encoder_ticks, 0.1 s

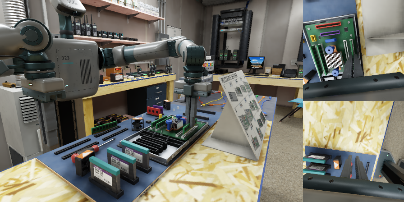R joints 87 58 -75 121 -86 101 -30, 508 -306 108, 0 0 -100, -100 -5 0, 13. L joints 100 25 -105 81 101 -81 -32, 693 138 66, 0 0 -100, 100 6 0, 3. Torso joints 635. Camera 993 -475 325, -61 75 -24, 78 63 0
3032,2706,1191,3422,1074,3195,1709,13,3191,2329,850,2971,3195,1127,1680,3,635

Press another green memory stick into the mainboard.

3032,2705,1191,3421,1073,3195,1708,13,3176,2329,843,2971,3184,1144,1682,0,635
